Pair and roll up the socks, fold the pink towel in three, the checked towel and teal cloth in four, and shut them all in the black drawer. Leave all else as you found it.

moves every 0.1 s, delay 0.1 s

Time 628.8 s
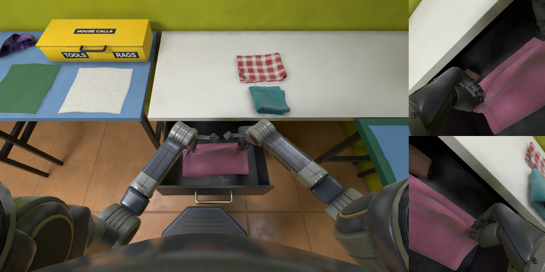C562 R540687336501597476495524597002t516536625i521553626m503552626r487547622l472549609e588621260 L487686333498597476495476403000t516465625i522448626m505451627r487453621l473451610e443632253 E500562

hold
L500499499
hold
R500501501 L500501501
R500503502501500500500 L500504503501500500500
R500506504502500500500 L500507505502500500500
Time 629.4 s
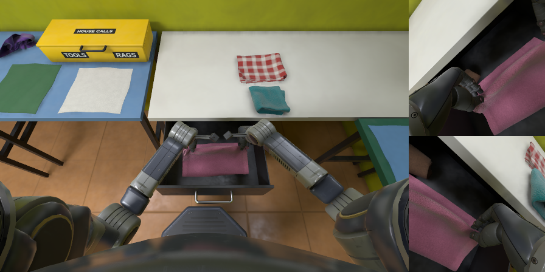C562 R540688336501597476495524597002t516536625i521553626m503552626r487547622l472549609e588621260 L487686334499597476495476403000t516465625i522448626m505451627r487453621l473451610e443632254 E500562

R499508506502500500500 L499509506502500500500
R499509506502500500500 L499509507503500499500
R500509506503500500500 L499510507503500499500
R500509506503500500500 L499510506503500500500
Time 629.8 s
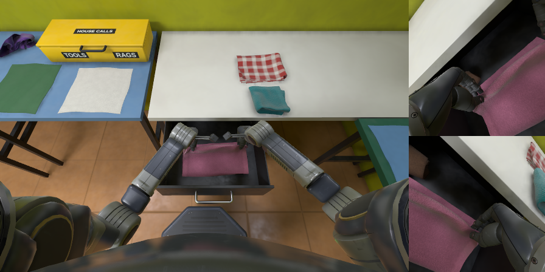C562 R540692339501598480495520598002t516536625i521553626m503552626r487547622l472549609e587622261 L487691337499598480494480402000t516465625i522448626m505450627r487453621l473451610e443632255 E500562

R500509505503500500500 L500510506503500500500
R500509505503501500500 L500510506503500500500
R499509505503500500500 L500511505503500500500
R499510505503500500500 L500511505503500500500
